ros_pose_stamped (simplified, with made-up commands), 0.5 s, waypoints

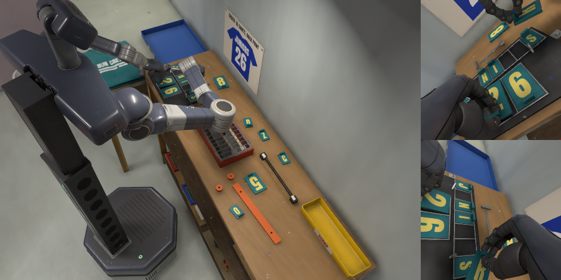R 544 12 99, 4 -2 -100, 80 61 2, 2, tips 15 37 124, 24 54 125, 6 55 126, -10 43 56, -22 42 51. L 475 191 48, 5 5 -100, -94 35 -3, 2, tips 15 -36 124, 24 -53 126, 6 -54 125, -10 -43 56, -22 -41 51. Base. Camera -262 -867 1243, 43 41 -80, 69 -72 0
right_pose: {position: {x: 0.5436, y: 0.0117, z: 0.0987}, orientation: {x: 0.444, y: 0.896, z: 0.002, w: 0.023}}
right_gripper: {position: 0.0022}
right_thumb: {thumb_x: 0.0147, thumb_y: 0.0371, thumb_z: 0.1243}
right_index: {index_x: 0.0241, index_y: 0.0539, index_z: 0.1254}
right_middle: {middle_x: 0.0063, middle_y: 0.0546, middle_z: 0.1256}
right_ring: {ring_x: -0.0098, ring_y: 0.0426, ring_z: 0.0559}
right_little: {little_x: -0.0219, little_y: 0.0419, little_z: 0.0508}
left_pose: {position: {x: 0.4750, y: 0.1913, z: 0.0478}, orientation: {x: -0.569, y: 0.821, z: 0.008, w: 0.036}}
left_gripper: {position: 0.0024}
left_thumb: {thumb_x: 0.0149, thumb_y: -0.0363, thumb_z: 0.1240}
left_index: {index_x: 0.0238, index_y: -0.0532, index_z: 0.1256}
left_middle: {middle_x: 0.0063, middle_y: -0.0542, middle_z: 0.1253}
left_ring: {ring_x: -0.0099, ring_y: -0.0429, ring_z: 0.0558}
left_little: {little_x: -0.0218, little_y: -0.0414, little_z: 0.0511}
base: {forward: 0.0000, left: 0.0000, turn_left: 0.000}

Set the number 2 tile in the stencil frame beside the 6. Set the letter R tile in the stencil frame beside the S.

right_pose: {position: {x: 0.5651, y: 0.0283, z: 0.0777}, orientation: {x: 0.714, y: 0.699, z: -0.009, w: 0.049}}
right_gripper: {position: 0.0000}
right_thumb: {thumb_x: 0.0164, thumb_y: 0.0500, thumb_z: 0.1199}
right_index: {index_x: 0.0227, index_y: 0.0471, index_z: 0.1232}
right_middle: {middle_x: 0.0057, middle_y: 0.0483, middle_z: 0.1227}
right_ring: {ring_x: -0.0100, ring_y: 0.0420, ring_z: 0.0560}
right_little: {little_x: -0.0214, little_y: 0.0415, little_z: 0.0512}
left_pose: {position: {x: 0.4755, y: 0.1912, z: 0.0462}, orientation: {x: -0.568, y: 0.822, z: 0.008, w: 0.037}}
left_gripper: {position: 0.0000}
left_thumb: {thumb_x: 0.0160, thumb_y: -0.0476, thumb_z: 0.1196}
left_index: {index_x: 0.0223, index_y: -0.0467, index_z: 0.1227}
left_middle: {middle_x: 0.0060, middle_y: -0.0475, middle_z: 0.1221}
left_ring: {ring_x: -0.0100, ring_y: -0.0432, ring_z: 0.0556}
left_little: {little_x: -0.0214, little_y: -0.0414, little_z: 0.0511}
